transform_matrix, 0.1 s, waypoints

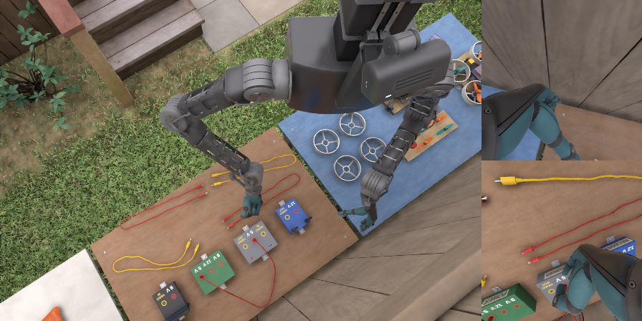R 372 -296 96, 89 -32 -34, -21 39 -90, 10, tips 17 29 106, 17 65 108, 6 44 74, -10 40 66. L 396 107 174, 25 -57 -78, -44 -78 44, 96, tips 15 12 123, 21 -106 124, 4 -106 125, -13 -107 122. Base. Camera 545 -295 1530, -28 -1 -96, 2 100 -2
right matrix: -0.415 -0.207 0.886 0.372 -0.867 0.386 -0.316 -0.296 -0.277 -0.899 -0.340 0.096; gripper: 0.010; thumb: 0.017 0.029 0.106; index: 0.017 0.065 0.108; middle: 0.006 0.044 0.074; ring: -0.010 0.040 0.066
left matrix: 0.864 -0.438 0.249 0.396 -0.232 -0.785 -0.575 0.107 0.447 0.439 -0.780 0.174; gripper: 0.096; thumb: 0.015 0.012 0.123; index: 0.021 -0.106 0.124; middle: 0.004 -0.106 0.125; ring: -0.013 -0.107 0.122
base: 0.000 0.000 0.000

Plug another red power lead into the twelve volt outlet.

right matrix: -0.253 -0.489 0.835 0.374 -0.954 -0.018 -0.300 -0.306 0.162 -0.872 -0.462 0.097
left matrix: 0.869 -0.426 0.251 0.396 -0.224 -0.792 -0.569 0.107 0.440 0.438 -0.784 0.174
base: 0.000 0.000 0.001
